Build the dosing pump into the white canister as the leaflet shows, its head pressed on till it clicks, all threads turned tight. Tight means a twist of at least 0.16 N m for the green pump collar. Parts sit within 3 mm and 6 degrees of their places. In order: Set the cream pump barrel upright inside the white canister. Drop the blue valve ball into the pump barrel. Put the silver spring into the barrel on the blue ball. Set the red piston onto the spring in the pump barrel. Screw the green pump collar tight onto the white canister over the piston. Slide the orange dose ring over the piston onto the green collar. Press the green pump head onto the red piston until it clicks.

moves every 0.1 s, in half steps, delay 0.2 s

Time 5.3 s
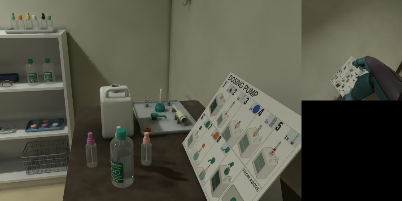C520 R419537368567504574574491434096t515488623i521606624m504606625r487607622l472604602e338461372

hold
Rm500498500
Ri498500500m500481499r500489501l500498501
Ri496500500m500456485r500458494l502476507
Ri495500500m502446462r502437467l506446496
Rm502461457r503451448l507440468
Ri498500500m502484471r502479458l505464455
Rl501490466
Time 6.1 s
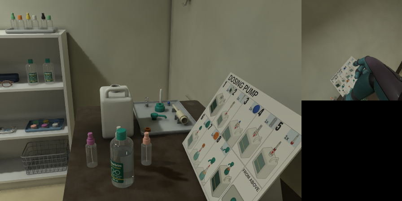C520 R419537368567504574574491434073t515488623i516604624m506547590r489542589l477548596e338461372

Rm500499494l500501485
Rt500501500i500499500m500500495r500501495
R513502508497496502500t500512501i500489501r500501496l500501497
R536506519492492506500t500515501i500487501
R565512532487486509500t500514501i500485501
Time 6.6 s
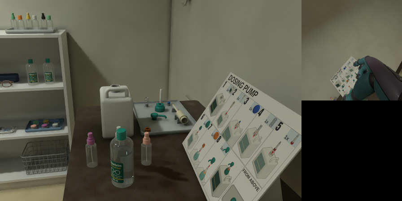C520 R419537369566504575575491434066t515492624i515601625m506544575r490540567l478539560e338461372

R590518544482480513500t500513500i500486500l501500500
R607522554479476515500t500513500i500487500
R617526557474476516500t500510500m500500499r500500499l501500499
R622526560473474517500t500504500m501500500r500500499l500499500
R623528562472474515500t500504500i500494500m501500500l500499500
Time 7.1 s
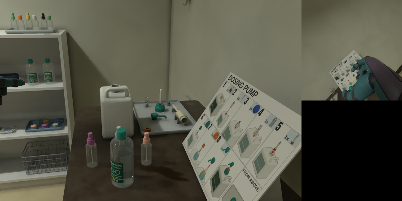C520 R436541377555519582584490446033t515514624i515579625m506544574r490540566l479539559e346462371

R623528562470474514500t501515498i501483498m500500498r500501498l500500498
R623530562469476512500t500504500i500496500m499500500r500501500l500501500
R623530562468476511500t499496500i499507500r500500501
R623532562467476509500t499491501i499511501
R621532563469474508500t500495500
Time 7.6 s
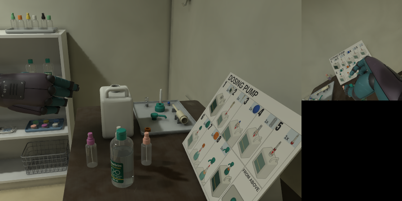C520 R460548389536540584593490465022t515520624i515572625m506544574r490541565l478539559e361467370

R620534561467474506500
R620536561466476504500
R620536561465476503500
R619538563467476502500
R619538563467476499500
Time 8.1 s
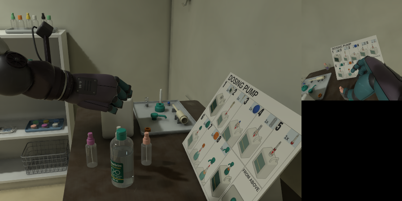C520 R484556401519559578598488485030t515516624i515578625m506544574r490540566l478539559e380476373

R617540564467476499500
R614540563466476497500
R605536557468478496500
R593532551472480495500
R575524542479486495500
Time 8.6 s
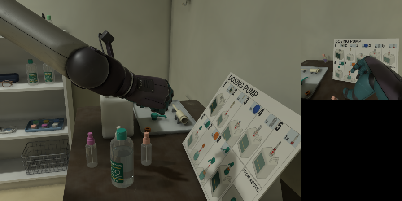C520 R508565413506576565599487506030t515516624i515578625m506544574r490540566l478539559e400490384

R559518534488492497500
R538512522
R521506512
hold
hold
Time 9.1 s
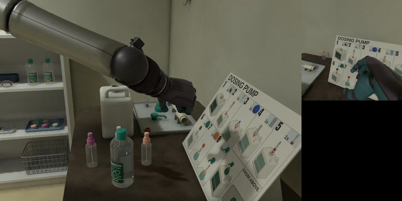C520 R519569419503581558598486514030t515516624i515578625m506544574r490540566l478539559e409501391

hold
hold
hold
hold
R496496498
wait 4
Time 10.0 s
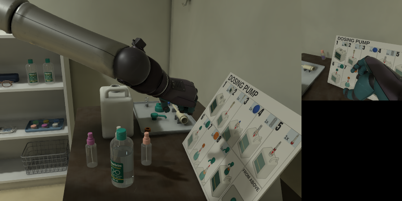C520 R520569419504581558598486513030t515516624i515578625m506544574r490540566l478539559e409501391

B501503500
B503512501
B507524503
B510536505
B513546506
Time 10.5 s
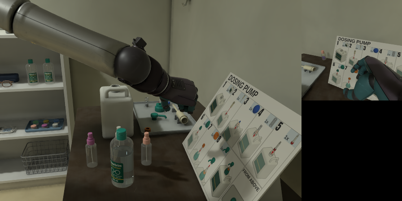C520 R521569424504581559598486513030t515516624i515578625m506544574r490540566l478539559e410501397

B515553506
B517558506
B517561507
B517561508
B516559507
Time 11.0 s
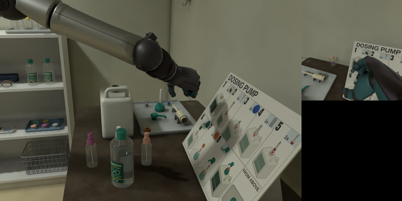C520 R528569459502581558598486516030t515516624i515578625m506544574r490540566l478539559e418501428

B515554506
B513547506
B511538505
B508527503
B505515502
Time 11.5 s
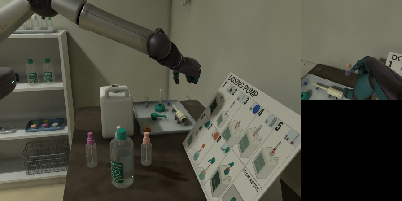C520 R534569493501581558597486518030t515516624i515578625m506544574r490540566l478539559e425501459

hold
hold
hold
hold
hold
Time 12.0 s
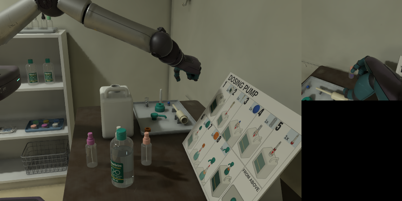C520 R535569496501581558597486519030t515516624i515578625m506544574r490540566l478539559e426501463

hold
hold
R502512499
R506528498
R507562493
R503592488
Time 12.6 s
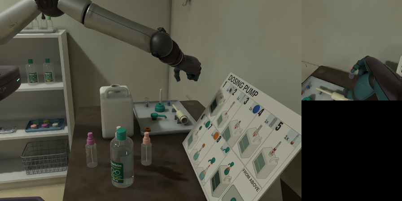C520 R535570497500581558597486519030t515516624i515578625m506544574r490540566l478539559e426503463

R500616483
R498624484
R496616488
R496602491
R495580496
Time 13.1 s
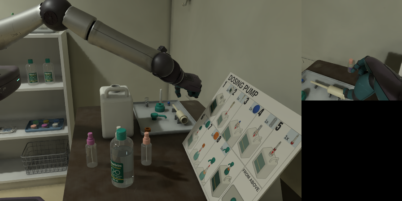C520 R536589494500581558597486519030t515516624i515578625m506544574r490540566l478539559e431516460

R496560501
R497536502
hold
R498506501
hold
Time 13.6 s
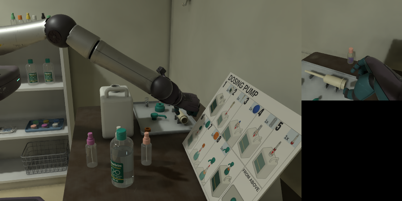C520 R536603494500581558597486519030t515516624i515578625m506544574r490540566l478539559e432525459

hold
hold
R496508505
R497518510
R498526514
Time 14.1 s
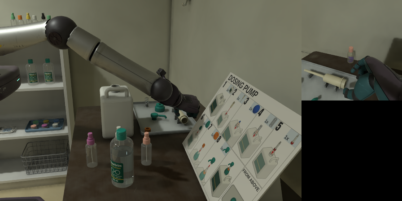C520 R536604494500581558597486519030t515516624i515578625m506544574r490540566l478539559e432525459

R499530516500502500500
R497532517
R497532517
R499530516
R498526514
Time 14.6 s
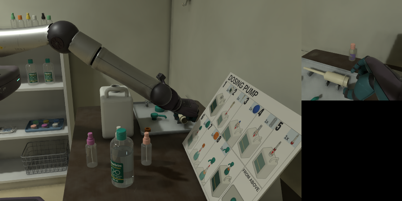C520 R536610497501581558597486518030t515516624i515578625m506544574r490540566l478539559e433529460

hold
R498508504
hold
hold
R497498500
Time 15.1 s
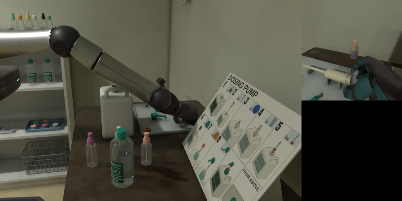C520 R536614499501581558597486518030t515516624i515578625m506544574r490540566l478539559e434532461

hold
Rt500505500i500495500
hold
Rt500505500i500495500
Rt500504500i500495500
Rt500503500i500495500
Rt500503500i500495500
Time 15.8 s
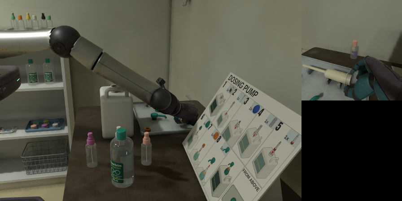C520 R536614499501581558597486518023t515521624i515573626m506544574r490540566l478539559e433532461

Rt500504500i500494500
Ri500494500
Rt500504500i500494500
Rt500502500i500496499
Rt500509498i501490497m500500498r500500498l501500499
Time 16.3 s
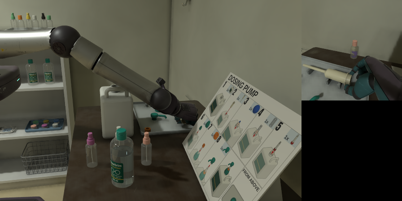C520 R536614499501581558597486518015t515525624i515566626m506544574r490540566l478539559e433532461

Rt501516495i502484494m500500497r500500497l501500497
R497494500t501519494i502483494m500500497r500500497
R497474500t501520494i503482494m500500497r500500497l501500497
R496448501m500500497r500500497
R486418500486504498500m500500497r500500497l500500498
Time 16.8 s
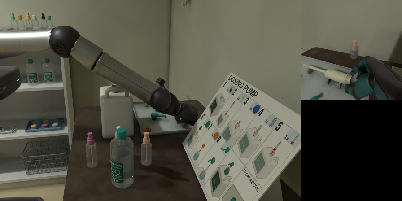C520 R536614499501581558597486518012t515526624i515564625m506544571r490540563l479540557e433531461

R472396503470506497500t502519495m500500497r500500497l500500498e474356533
R455384503456508497500
R441384500450510496500m500500497r500501497l500501498
R434386498449512497500
R429388497448512496500m500500497l500501498
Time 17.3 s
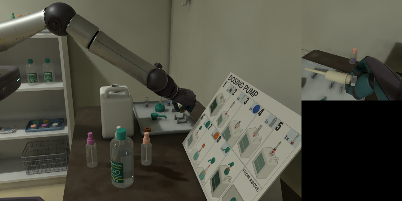C520 R532597499504589545598487517012t515527624i515564625m506544566r490540559l479540553e428504467

R426388496446510497500
R426390496446510497500m500501498r499501499l500501499
R424390498447510498500
R424392498447510498500
R423392496447510498500r500502499
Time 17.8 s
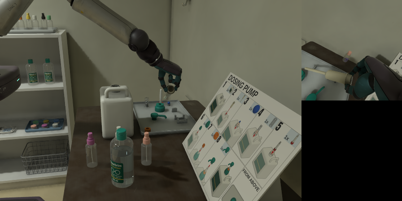C520 R518576498508599510599490513013t515527624i515564625m506545563r490541556l478541551e410478490

R423392496447510498500
R422394497447510498500
R422396497447508498500
R419398497446508500500e395510615
R418398495446508500500
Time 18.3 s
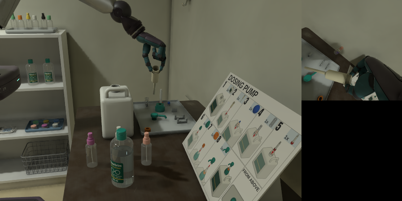C520 R503556496509596475599493510013t515527624i515564625m506545562r490543556l478542551e389471517

R416400496446508500500
R416404496444508501500
R413406496444508501500
R410410495445508502500
R410420495448508503500
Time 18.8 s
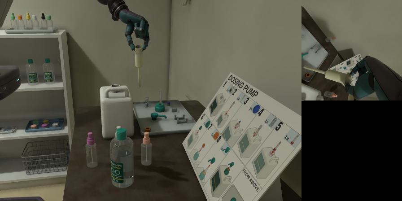C520 R486536494507581442600496507013t515527624i515564625m506545562r490543556l478542551e368475535

R415434495452508502500
R429462494464506501500
R446488497
R468502496
R483504497
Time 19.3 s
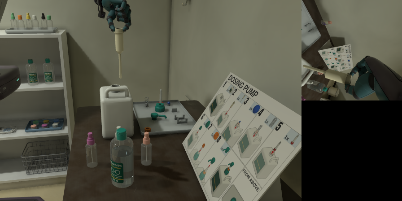C520 R470523492503560420600499503013t515527624i515564625m506545562r490543556l478542551e353481544

hold
hold
hold
R499510498
R500522497503500500500
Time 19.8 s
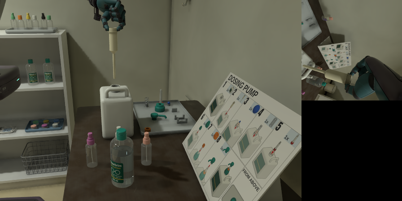C520 R467524492502557418600499502013t515527624i515564625m506545562r490543556l478542551e352482545

R500536497
R500546497
R499554496
R498562497
R498568497
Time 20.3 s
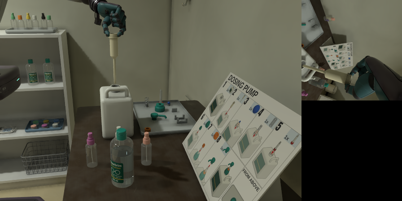C520 R468531492502558419600500502013t515527624i515564625m506545562r490543556l478542551e353484547

R498574497
R498574497
R498574497
R497570495
R498566497
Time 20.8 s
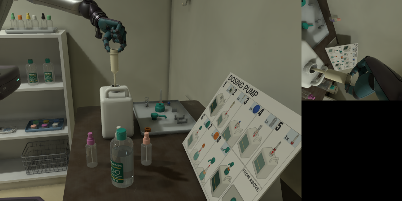C520 R468545492502558419600500502013t515527624i515564625m506545562r490543556l478542551e356491551

R498562497
R498558497
R498552497
R498548497
R498544497
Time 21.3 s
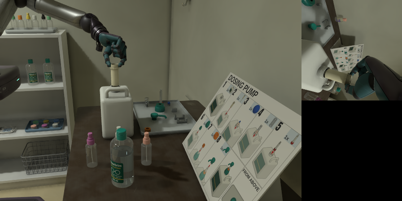C520 R468558492502558419600500502013t515527624i515564625m506545562r490543556l478542551e359498555

R498540497
R498536497
R498530497
R499520498
hold
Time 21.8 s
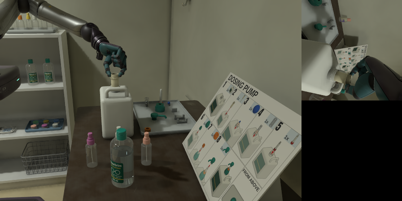C520 R468566492502558419600499502013t515527624i515564625m506545562r490543556l478542551e361503557

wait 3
R499500498
hold
R499504498t503519494
R499508498
R496510498
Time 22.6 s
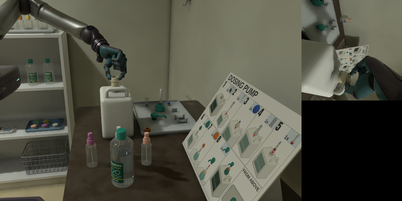C520 R468568492502558419600500502013t515527624i515564625m506545562r490543556l478542551e361504558

R498512497
R498512497
R499512498
R499512498
R499512498
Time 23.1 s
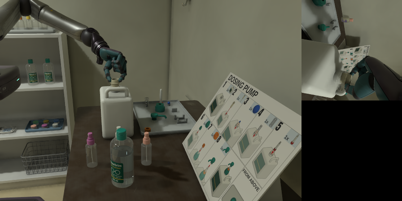C520 R468570492502558419600500502013t516527624i515564625m506545562r490543556l478542551e362506559

R499512498
R499514498
R499514498
R498512497
R498510497
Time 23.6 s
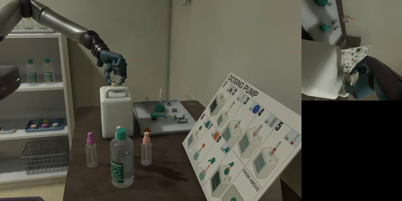C520 R468573492502558419600500502013t516527624i515564625m506545562r490543556l478542551e362508559

R498498497
hold
hold
hold
hold
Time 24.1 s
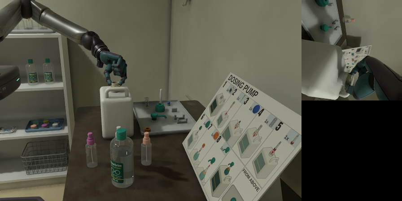C520 R468573492502558419600499502013t515527624i515564625m506545562r490543556l478542551e362508559

hold
R498498497t501510498i501490498
Rt500501500i500499500
R499496498t500498500i500502500
R499492498t500496500i500504500
R500476500504500499500t500491500i500510500m500500502r500499502l500499501
R506460505510500500500m500499506r500498504l500498504
R525458524523500501500t500496500r500497505l500499503
R548466547536500502500m500500506r500499506l501499505
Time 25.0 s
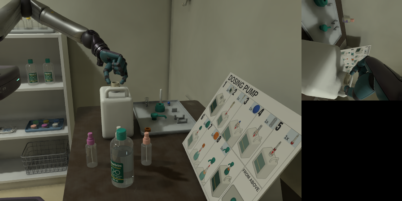C520 R468570492502560420600499502026t515518624i515574626m506544565r490542558l478540552e362504558

R565484564546500502500m500500506
R573500571548500502500r500500504l500500503
R575514574550500501500m500500503l500500502
R574522575552500500500r500500502
R572528574552498500500m500500501
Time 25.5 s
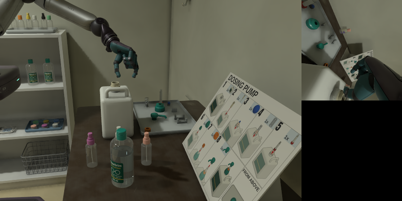C520 R480569505501580440600500502027t515518624i515576626m506544573r490540565l478540558e372490547

R571532572552498500500r500500501l501500501
R571536572553500502500
R570540570553500502500
R570544570553500502500
R569546569553500502500
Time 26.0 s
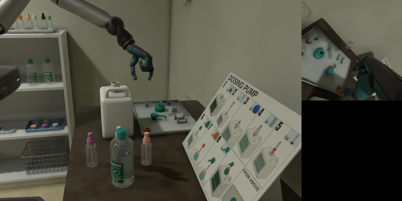C520 R495576521500596470600500502027t515518624i515576626m506544574r490540566l479539559e389486536

R568550567553500499500
R567554565553500499500
R565558564553500502500
R564562565553500502500
R561564565553500502500
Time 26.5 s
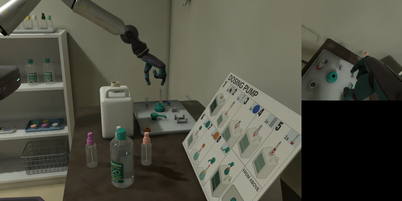C520 R509587537499600505600500503027t515518624i515576626m506544574r490540566l479539559e406490522

R557568562553502502500
R551572554550502501500
R544572547546502499500
R532564534534502500500
R519554523522502499500
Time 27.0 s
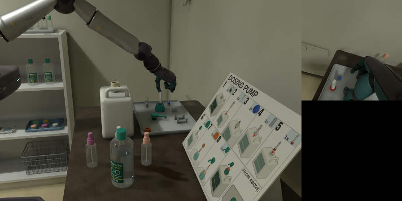C520 R521601551498592538600501503027t515518624i515576626m506544574r490540566l479539559e424504507

R508536514
R502520506
hold
R499502498502500499500
hold
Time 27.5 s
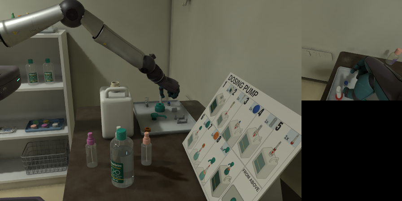C520 R524607554499589546600500503027t515518624i515576626m506544574r490540566l479539559e428513502

hold
hold
Rt500506500i500494499
Rt500511500
Ri500494500
Rt500503500i500496500
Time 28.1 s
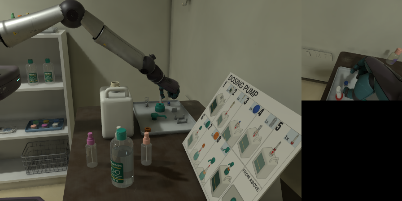C520 R524608554499588547600500503023t515521624i515573625m506544574r490540566l479539559e428513502

Rt500502500i500496500
Rt500498500i500499500
Rt500504499i500495499m500500499r500500499
Rt500502500i500497500m500500501r500499500
Rt500505499i500495499m500500499r500500499
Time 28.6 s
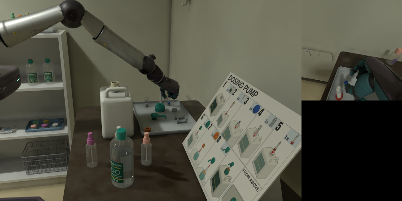C520 R524608554499588547600500503013t515527624i515567625m506544574r490540566l479539559e428513502

Rt501511497i502489497m500500497r500500497l500500497
R496500498t500501500i500498500m500500501r500501500l500499500
R496510501t500505499i500495499m500500499r500500499l500500499
R498520504t499493502i498506502m500500502r500500502l500500502
R497530507
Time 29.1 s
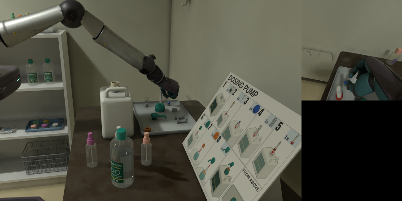C520 R523608554499588547600500503002t516534623i516560624m506543573r490540565l479539558e429513501

R497534510
R497534510i500502500
R497530507
R498518504
hold
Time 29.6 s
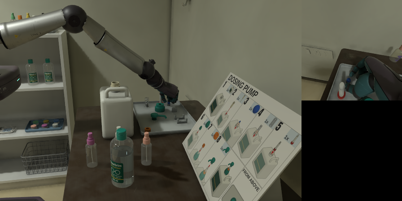C520 R523615556499588547600500503010t515529624i515564625m506544574r490540566l479539560e430518502

hold
hold
Rt500505500i500496500
hold
Rt500505500i500496500
Rt500504500i500496500
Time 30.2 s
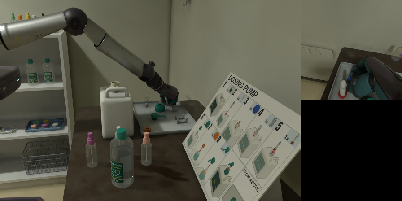C520 R523616557499588547600500503005t515532624i515562625m506544574r490540566l479539560e430520503

Rt500504500i500499500
Rt500502499i500497499r500500499l500500499
R499494498t501504498i501495498m500500497r500500497l500500497
R500476497t500505498i501493498
R503450493500498500500i501495499m500500497r500500497l501500497
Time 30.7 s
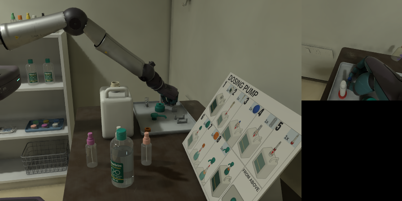C520 R523616557499588547600500503003t515534624i516560625m506544573r490540565l478539558e430520503

R503420476500494500500m500500497r500500497l501501498e489448488
R496398456501490502500t501505499m500500497e486426466
R484386433502488499500m500500497r500501498l500501499e482408441
R468386417502486499500e474398423
R452394409500486500500e469398412
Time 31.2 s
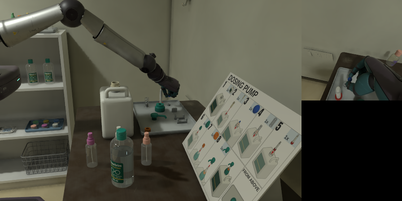C520 R523601551497588547600500507002t515534624i516560625m507544568r490540561l479540555e428508498

R441400404500486500500e461402408
R433408403501484502500
R424414402501484502500
R419420401501484502500
R416426400500486500500
